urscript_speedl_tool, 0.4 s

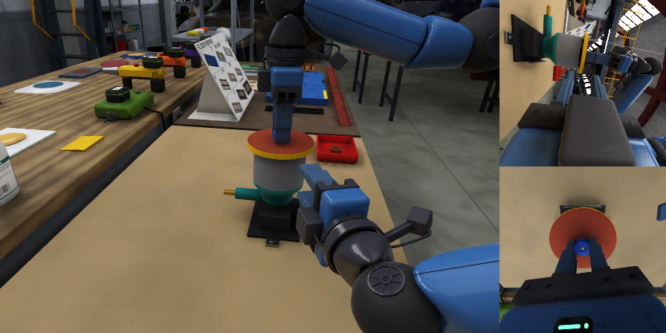R 61 227 601, 0 100 0, 3 0 -100, 27. L 91 248 444, -19 0 98, 0 -100 0, 34. Base. Camera 416, 1 44 90, 100 -1 0

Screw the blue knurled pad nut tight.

speedl(in_tool([0.000, 0.000, 0.001, 0.00, 0.00, 2.09]), a=5) # right
rq_move(255) # right
speedl(in_tool([0.000, 0.000, 0.000, 0.00, 0.00, 0.00]), a=5) # left
rq_move(162) # left
set_base([0.000, 0.000, 0.000])
